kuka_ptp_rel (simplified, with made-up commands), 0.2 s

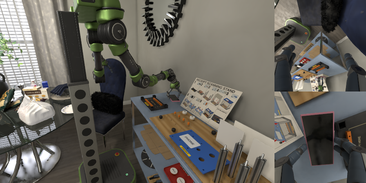R joints -17 29 66 -27 -66 -135, 681 -83 95, -1 1 -100, -92 40 2, 69, tips 0 -43 145, 12 43 147, -12 43 147. L joints 81 9 123 45 -109 159, 241 562 253, 16 -29 -94, 88 48 0, 126, tips 0 75 145, 12 -74 147, -12 -74 147. Torso joints 691. Base. Camera -157 -971 582, 43 84 -34, 89 -46 -2

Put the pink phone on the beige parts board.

R: PTP_REL {A1 -1.01, A2 2.26, A3 -3.11, A4 -5.37, A5 -7.67, A6 13.56}
R: GRIP(54.2)
